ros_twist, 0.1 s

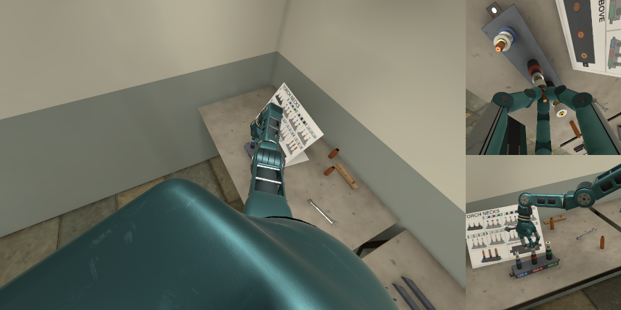R 515 333 154, 5 -26 -96, 21 -94 27, 4, tips 0 -11 153, 9 5 152, -7 4 152. Base. Camera 75 55 867, 34 40 -85, 76 -65 0

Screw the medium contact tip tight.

twist: {linear: {x: -0.001, y: 0.002, z: -0.004}, angular: {x: 0.01, y: -0.04, z: -2.11}}
gripper: {position: 0.000}
thumb: {thumb_x: 0.000, thumb_y: 0.000, thumb_z: 0.000}
index: {index_x: 0.000, index_y: 0.000, index_z: 0.000}
middle: {middle_x: 0.000, middle_y: 0.000, middle_z: 0.000}
cmd_vel: {linear: {x: 0.000, y: 0.000}, angular: {z: 0.00}}
